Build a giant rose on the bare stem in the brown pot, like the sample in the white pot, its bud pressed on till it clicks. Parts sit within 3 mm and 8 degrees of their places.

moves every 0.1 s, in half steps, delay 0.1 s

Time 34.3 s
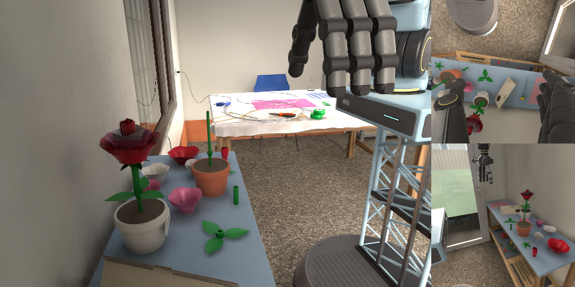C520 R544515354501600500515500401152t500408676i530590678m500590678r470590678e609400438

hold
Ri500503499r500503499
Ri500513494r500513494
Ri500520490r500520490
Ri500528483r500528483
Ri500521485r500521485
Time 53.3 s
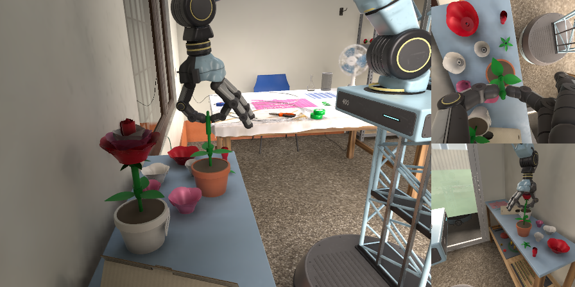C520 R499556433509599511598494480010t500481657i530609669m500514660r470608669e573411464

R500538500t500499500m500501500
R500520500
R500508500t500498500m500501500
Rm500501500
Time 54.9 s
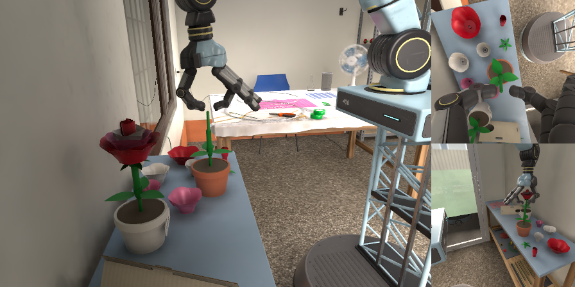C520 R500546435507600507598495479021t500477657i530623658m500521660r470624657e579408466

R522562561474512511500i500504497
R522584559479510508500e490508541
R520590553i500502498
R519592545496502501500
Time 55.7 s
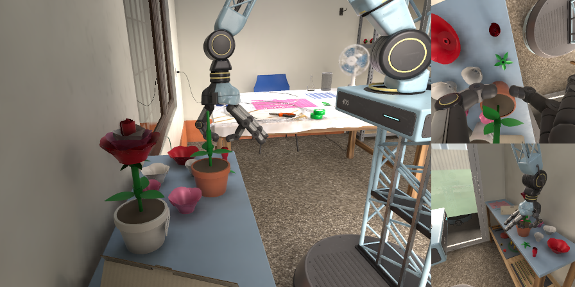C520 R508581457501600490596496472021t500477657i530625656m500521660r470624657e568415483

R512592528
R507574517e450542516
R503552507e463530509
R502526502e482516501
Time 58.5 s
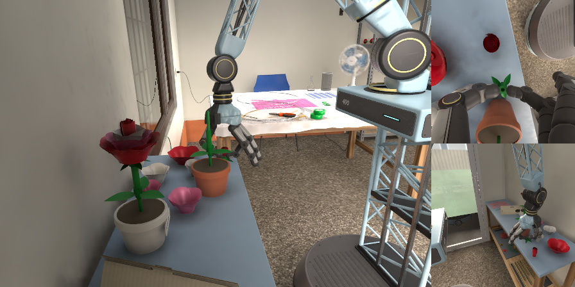C520 R507590461500600491595497469011t500481658i530606670m500516660r470606671e560422486

R464394493500522500500
R461394489500522498500
R464396482500522498500
R470398471500522500500
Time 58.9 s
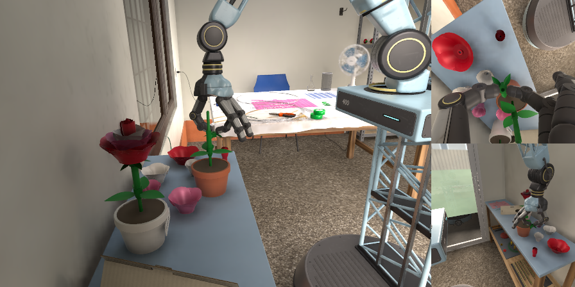C520 R500568459499600491589497454011t500482658i530606670m500516660r470605671e573412484

R476398460500522500500
R485404446500522500500
R493412434500522500500
R505424422498522500500
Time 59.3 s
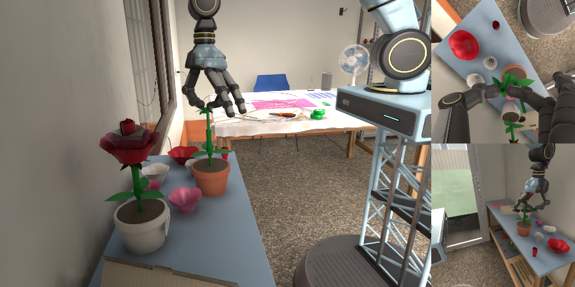C520 R495545448497600492579497439011t500482658i530606670m500516660r470605671e586404475

R512438416498520500500
R513466430500516500500
R509492451500510500500
R506506477
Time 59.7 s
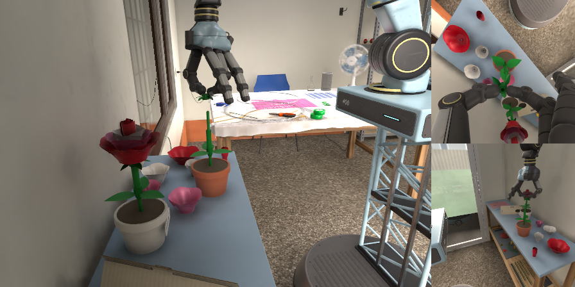C520 R498537433496600492571498430011t500482658i530606670m500516660r470605671e592402469

hold
hold
hold
R502506502
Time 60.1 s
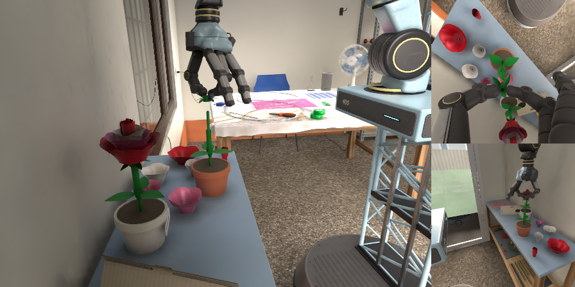C520 R498537433496600492571497430011t500482658i530606670m500516660r470605671e591402469

R505514503
R505520503
R500520502
R500520500
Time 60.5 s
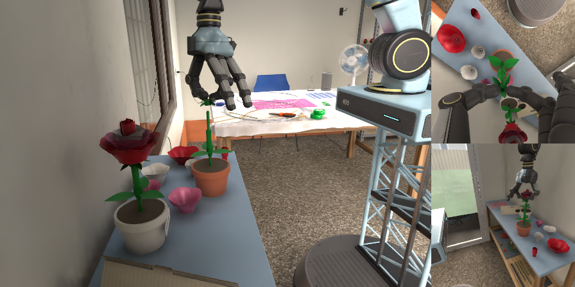C520 R499541433496600492571497430010t500482658i530606670m500516660r470605671e590402470

R500520500
R500520500
R500520500i500499501m500497499e488504492
R500524500
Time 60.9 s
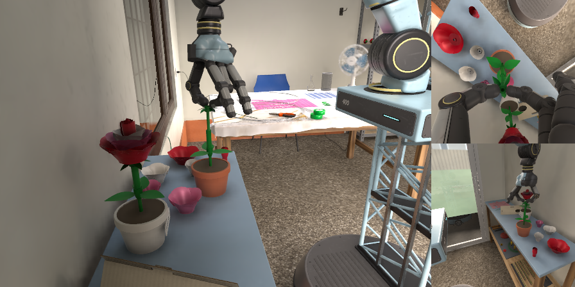C520 R499545433496600492571497430010t500482658i530606670m500515660r470605671e587404469

R500528500
R500536502t500502498
R500540502t500502499
R500536500t500501500m500499500
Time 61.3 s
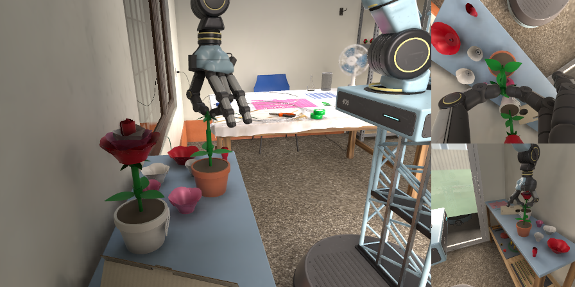C520 R499551433496600492571497430009t500482657i530605671m500515660r470605671e584405469

R500526500t500499501m500500499
R500514500m500501500
R500506500t500498500
Rt500497500m500502500
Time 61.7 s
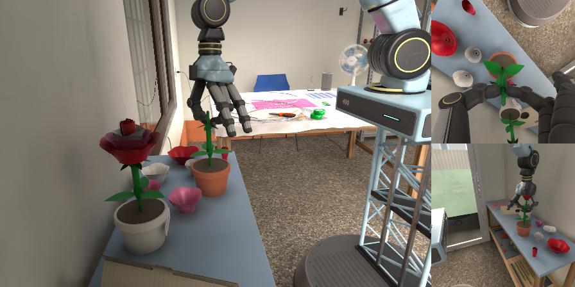C520 R499556433496600492571497430010t500482658i530605671m500516660r470605671e580407469

Rt500496500m500504500
R500500500t500494500i500507496m500506500r500506496
Ri500513491r500512492
Ri500515490r500514490
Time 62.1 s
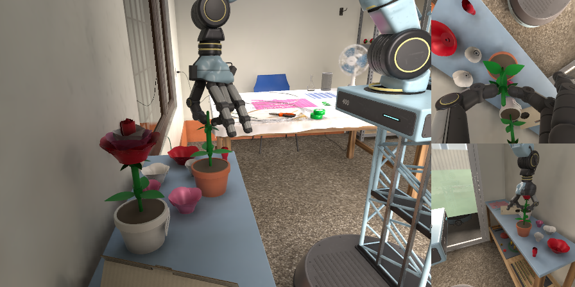C520 R499556433496600492571497430019t500477658i530609669m500520660r470608669e580407469

Ri500511492m500502501r500511492
Rt500492508i500506495m500509508
Rt500472519i500503497m500529518r500504497
Rt500447520i500503497m500552519r500503497
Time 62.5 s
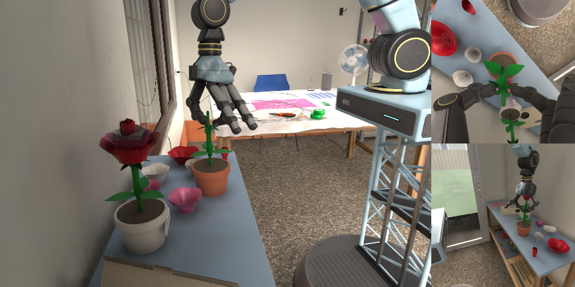C520 R499556433496600492571497430032t500472662i530621660m500527665r470621660e580407469

Rt500445511i500503497m500557509r500503498
Rt500458500
Rt500477496i500503497m500519497
Rt500489497i500503497
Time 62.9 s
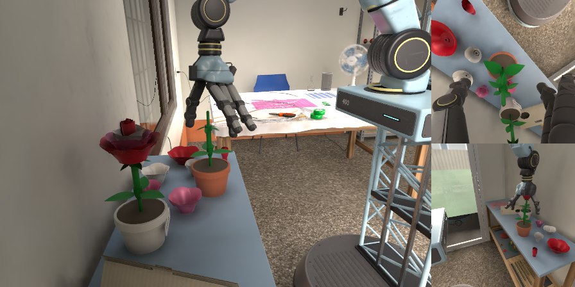C520 R499556433496600492571497430152t500412677i530619662m500589679r470624657e580407469

Ri500503497
R500496500t500500499i500506494m500498500
R500478500t500505500m500494500
R500452500t500508500m500492500
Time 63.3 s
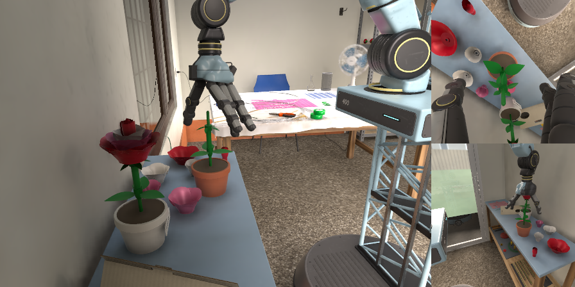C520 R499556433496600492571497430152t500409676i530618663m500589679r470624657e580407469

R502424502t500510500m500491500
R498412509t500511500m500490500
R483436538502492498500t500509499m500490499
R466474568506486497500t500507499m500490499
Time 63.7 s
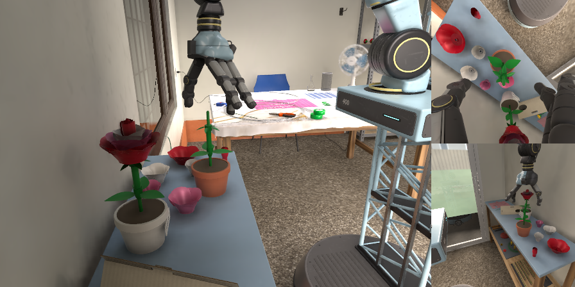C520 R498539436496600492573498431129t500423676i530619662m500575679r470624657e590402470

R455512586507482497500t500506500m500497500
R456532588507480497500t500505500m500497500
R457546586507480497500t500498501i500505495m500494501r500499501
R459552583510480498500t500497500i500506495m500499500r500501500
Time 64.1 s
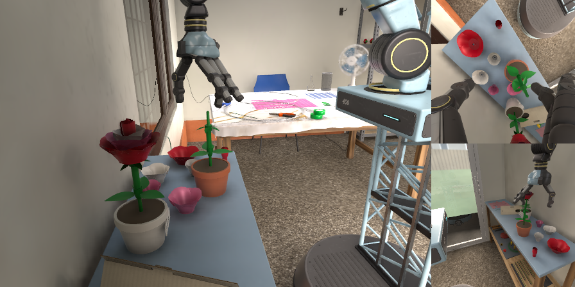C520 R488544454499600496582499442118t500427676i530619662m500569678r470624657e581407476

R462560579508486498500t500500499m500500499
R463564574504492499500t500502500m500499500
R465572572t500506501i500501499m500493501r500497502
R467574570t500503500i500501499m500501500r500500499
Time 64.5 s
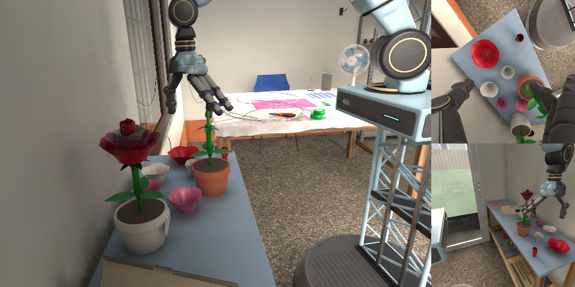C520 R481558470501600499586499448115t500427676i530624658m500566678r470623658e569415483

R471580563r500502498
R473584558
R475588550e447550518
R481586538r500505496e448548514
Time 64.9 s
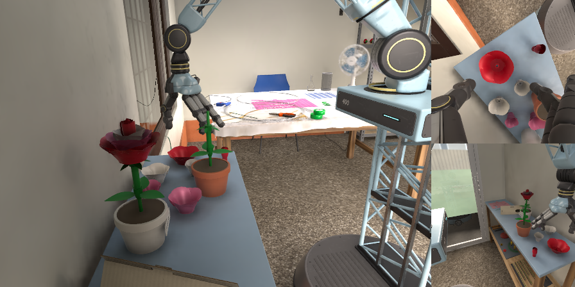C520 R475573481501600499586499448115t500429676i530625657m500568678r470622660e560422489

R488572523e459540510
R494552511r500502498e473528505
R500528502e488514500
Re498502498
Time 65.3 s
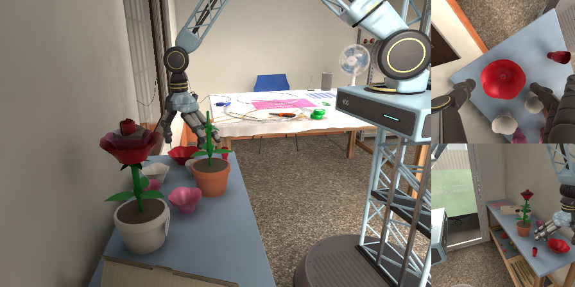C520 R473587486501600499586499448116t500430676i530625657m500568678r470625657e551431491

hold
R500498500
R500502500
R500514500
R500526498t500502500m500498500
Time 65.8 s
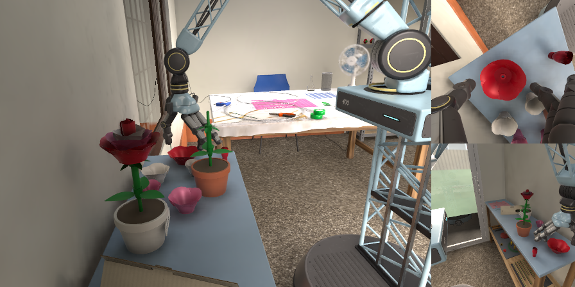C520 R473587486500600500586500448116t500430676i530625657m500568678r470625657e550432491

R499532496t500505500m500495500
R500528498t500508500m500495500
R500514500t500509500m500495500
R500504500t500502500m500495500
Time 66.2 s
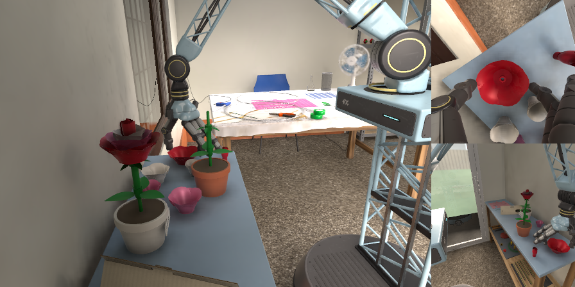C520 R473594485501600500586499448106t500435676i530625657m500564678r470625657e547435491

Rt500497500m500499500
Rt500497500i500498502m500495500r500498502
Ri500496503r500495505
Rt500502500i500495504m500494500r500494505
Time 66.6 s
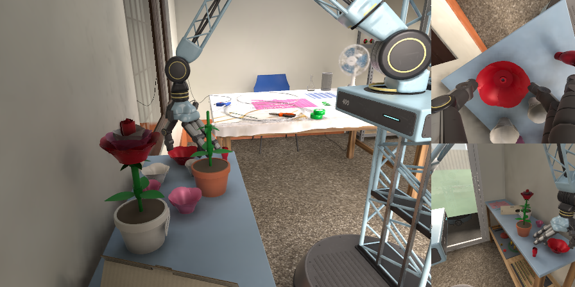C520 R473594485500600500586500448104t500434676i530624658m500561678r470624658e547435491

R500496500t500504500i500496504
R502476500i500494505
R503448495t500504500i500494505m500496500
R509420484i500497502
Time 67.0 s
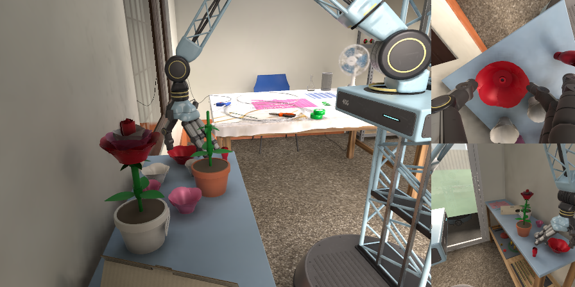C520 R473591485500600500586500448102t500435676i530617663m500560678r470614666e550432491

R514404469r500504497
R521396459i500499500
R522396453i500498501
R523400451
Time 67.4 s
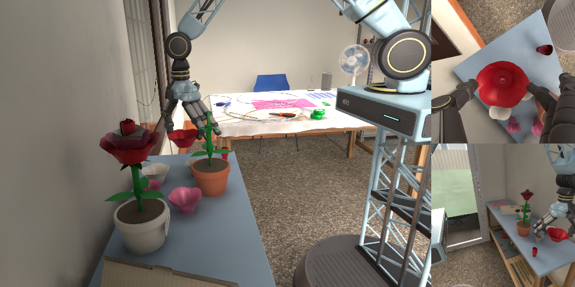C520 R476573480500600500586500448101t500435676i530615665m500559678r470616664e559423488

R525402448
R528406444t500504500m500495500
R531412437
R533418430
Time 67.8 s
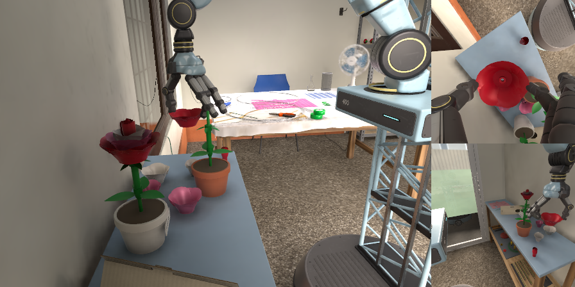C520 R482550467500600500586500448100t500436676i530613666m500559678r470618663e576410480

R536424424
R539432419
R542440412
R544448410
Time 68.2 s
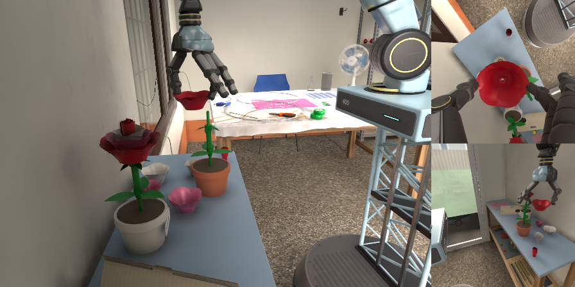C520 R489536453500600500586500448099t500436676i530613666m500559677r470618663e585405475

R542456412
R533478430
R522500453
R510508478
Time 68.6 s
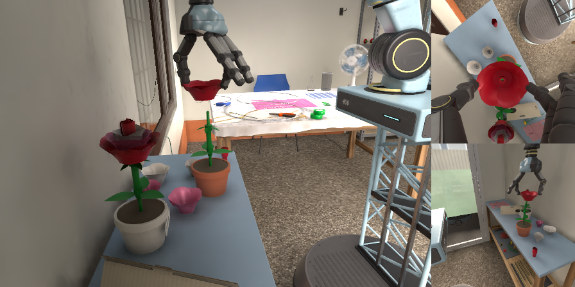C520 R497527436500600500586500448098t500437676i530613666m500558677r470618663e593401469

Rt500504501m500495501
hold
hold
R500512500
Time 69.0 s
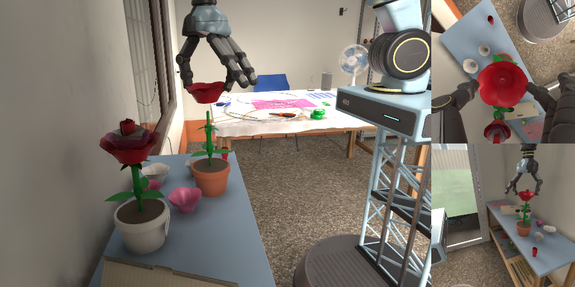C520 R499528433500600500586500448097t500437676i530613666m500558678r470618663e593401468

R502522498
R502528498
R502526500
R500522500
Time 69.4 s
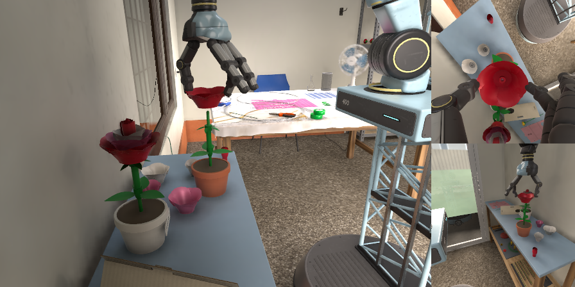C520 R499533432501600500586500448096t500438676i530613666m500557678r470618663e590402468

R498522500
R500528500
R500534500t500502500m500497500
R500534500t500501500m500499500
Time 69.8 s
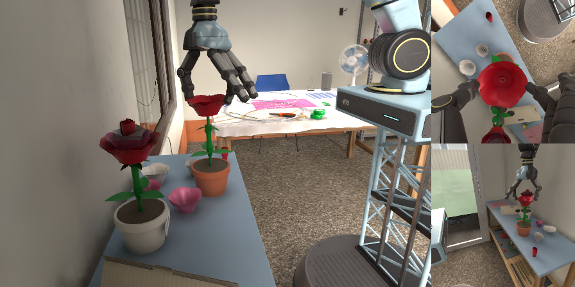C520 R499537432501600500586500448096t500438676i530613666m500557678r470618663e588403469

R500530500t500499500m500501500
R500518500
R500508502t500499500m500502500
Rt500498500
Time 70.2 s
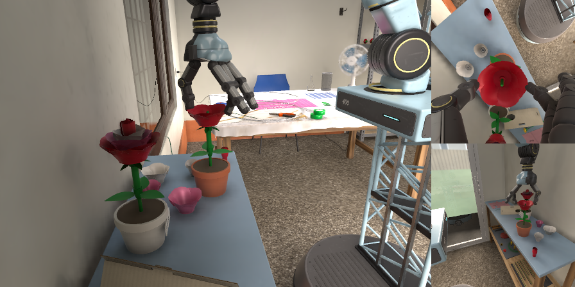C520 R499544432500600500586500448097t500437676i530613666m500558678r470618663e584405468

Rt500496500m500504500
Rt500493500i500504497m500508500r500502498
Rt500493500i500507495m500508500r500504496
Rt500496500i500509493r500505495
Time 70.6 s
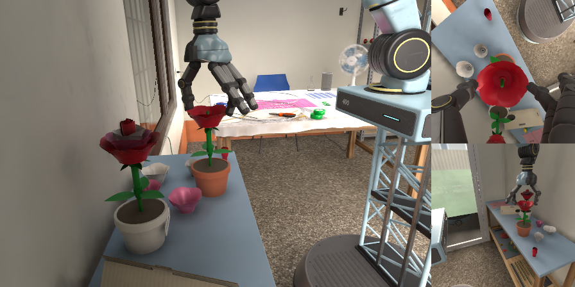C520 R499544433500600500586500448105t500434676i530614665m500562678r470618663e585405469

Ri500507494r500505496
Rt500500499i500505496r500503497
Rr500505496
R500496498r500505496
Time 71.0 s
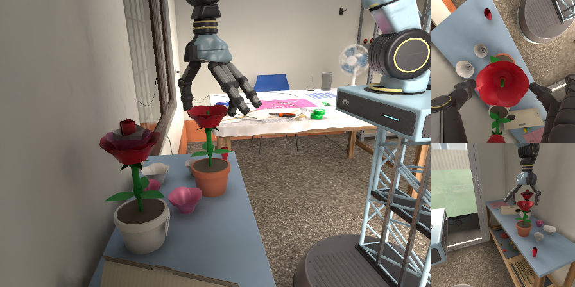C520 R499544433500600500586500448113t500431676i530624657m500567678r470620661e585405469

R497476496502494500500
R492460489504484499500t500502500m500499500
R474474460504476499500t500506500m500496499
R456508429506472499500t500509500m500492499e445528470
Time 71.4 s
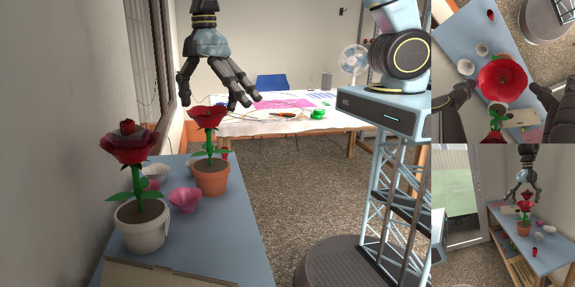C520 R498539432500600501588500453113t500431676i530624657m500567678r470623659e586404468

R445542417508468498500t500510500m500490500
R448562422508466498500t500501501m500497501
R459578437508468498500t500503501i500496503m500493501r500499501
R465592448506468501500t500497500i500500499m500497500r500502498
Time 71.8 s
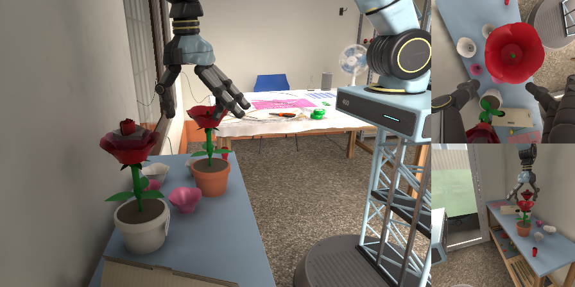C520 R488545417501600506597500474096t500439676i530624657m500558678r470623659e571412462

R476604462506468501500t500501500i500501499
R485608476506468501500t500504500
R492612489506470501500t500503500m500497500r500502498
R497608496504474501500t500506500i500496504m500491500r500499500
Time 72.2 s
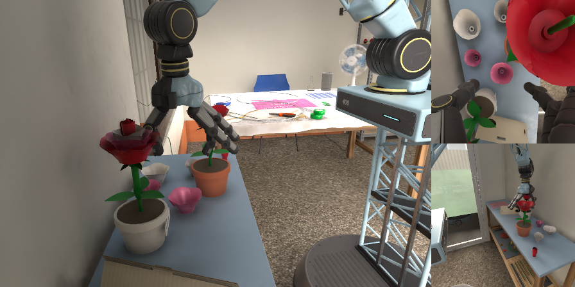C520 R483569408500599512600500500092t500439676i530625657m500555678r470622659e552428453

R502586500502484500500t500502500i500501500m500501500r500503497
R502560502i500501499r500505496
R500530502r500503497
R500510502500500502500r500504496
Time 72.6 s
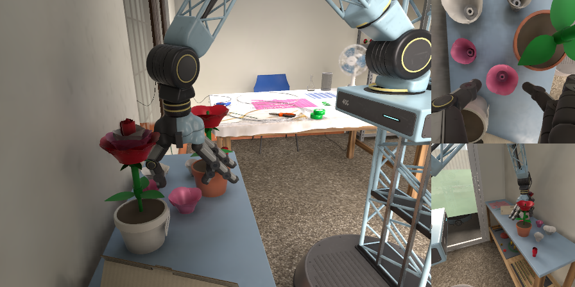C520 R483586408500599514600499509089t500442676i530623658m500554678r470622659e546435451

Ri500503497
hold
R500502500
R500514500
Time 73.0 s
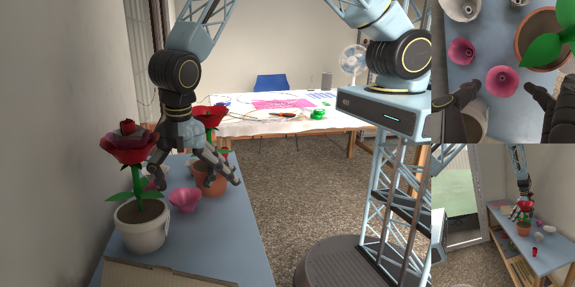C520 R483586408499599514600500510090t500442676i530622659m500555678r470624657e546435450

R500526500t500501500i500503497m500498500
R500532500t500504500m500495500
R500528500t500508500
R500516500t500510500i500503497m500495500
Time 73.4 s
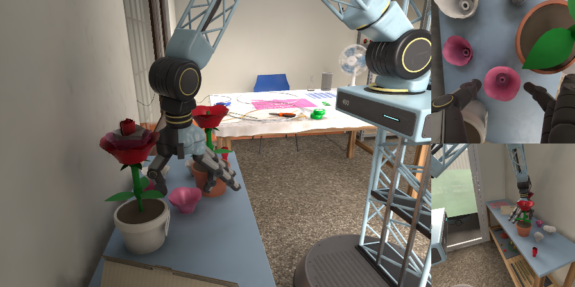C520 R483591408499599514600499510088t500443676i530622660m500554678r470625657e544437449

Rt500504500m500495500
Rt500504500m500495500
Rt500501499i500503498r500499501
Rt500502499i500500499r500495505
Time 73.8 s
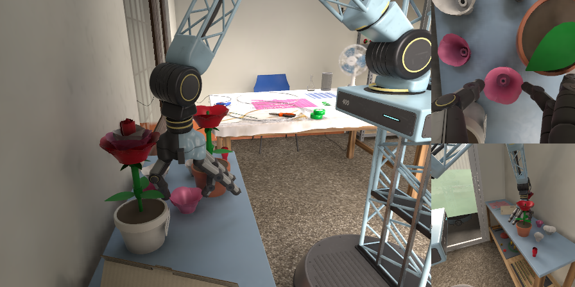C520 R483593408499599514600500510077t500449676i530622660m500549678r470624657e543438449

Rt500503499i500499501r500494505
R500496500i500495504r500493506
R504476497i500493505m500496499r500496503
R507450493i500496503r500496503
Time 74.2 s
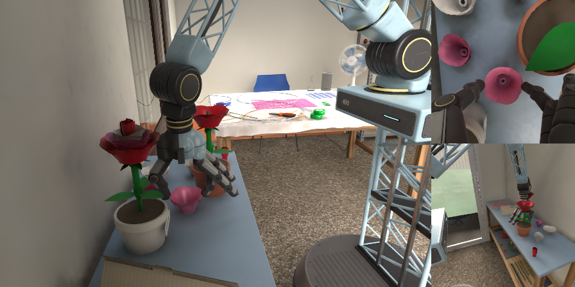C520 R483591407499599514600500510076t500450676i530617663m500549678r470618663e544437449

R511418494i500496503
R510398498r500497502e550444515
R509388502e555442520
R507386505e555446522
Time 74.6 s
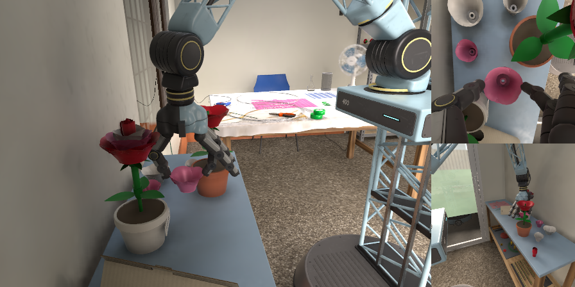C520 R484574407498599514600500510075t500450676i530614666m500548678r470614665e551429451

R505388507
R507388507
R510390508
R511390514
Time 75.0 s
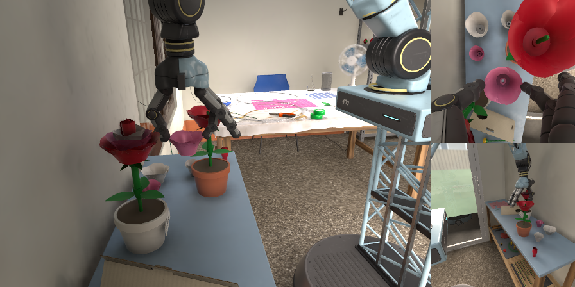C520 R486551408498599514600500510074t500450676i530613666m500548678r470614666e563418456

R518392521
R531400533t500503500m500496500r500499501
R548424548500504498500
R558452560500506498500
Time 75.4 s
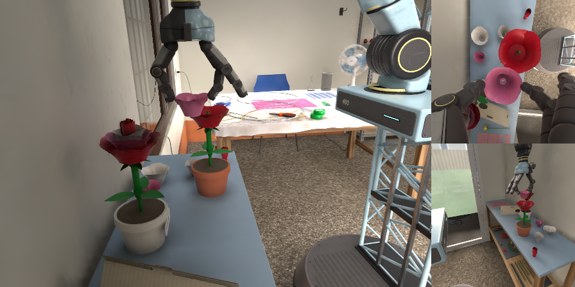C520 R491529413498599514600500510074t500450676i530613666m500547678r470613666e577409461

R549488552
R531514535502502500500
R513518516
hold
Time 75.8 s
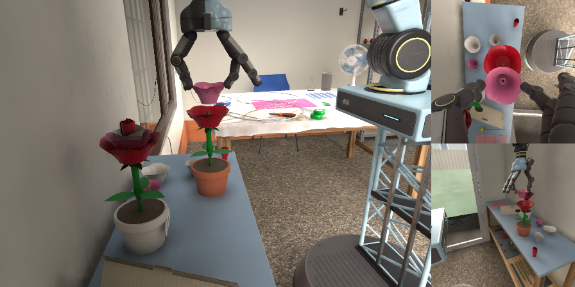C520 R500527423499599514600500507073t500451676i530613666m500547678r470613667e589403465

R500500500
hold
hold
hold
